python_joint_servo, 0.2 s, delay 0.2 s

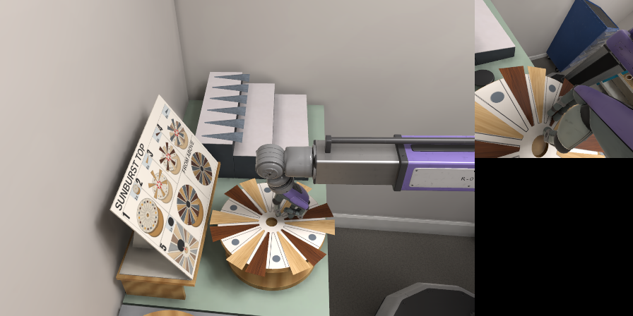R joints -2 88 161 -6 -108 162, 650 -4 149, 27 10 -96, -90 -32 -29, 20, tips 15 30 122, 23 65 123, 6 64 122, -8 31 78, -18 32 71. Torso joints 691. Base. Camera 643 775 1109, 12 -71 -69, -99 -13 -4
arm.servo_j([-0.040, 1.543, 0.161, -0.110, -1.878, 2.823])
arm.gripper.move(0.020)
arm.move_thumb(0.015, 0.030, 0.122)
arm.move_index(0.023, 0.065, 0.123)
arm.move_middle(0.006, 0.064, 0.122)
arm.move_ring(-0.008, 0.031, 0.078)
arm.move_little(-0.018, 0.032, 0.071)
torso.move(0.691)
base.move(0.000, 0.000, 0.000)

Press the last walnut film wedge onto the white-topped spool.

arm.servo_j([-0.033, 1.539, 0.136, -0.112, -1.871, 2.814])
arm.gripper.move(0.022)
arm.move_index(0.024, 0.067, 0.123)
arm.move_middle(0.007, 0.066, 0.123)
arm.move_ring(-0.008, 0.031, 0.077)
